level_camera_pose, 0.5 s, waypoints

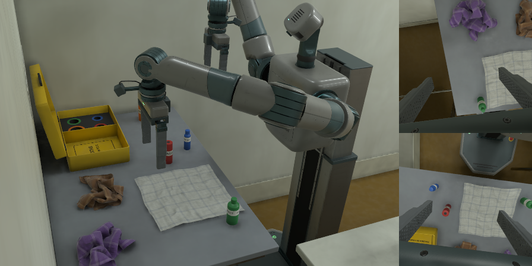R 78 629 1552, -1 100 -1, 35 0 -93, 128. L -104 660 1047, 0 100 0, -38 0 93, 128. Base. Camera 1045, 2 49 87, 100 -4 0
R520657638499600499535500407128 L474665512500600500462500593128 B500500500

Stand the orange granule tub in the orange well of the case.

R483657673470595496501496400128
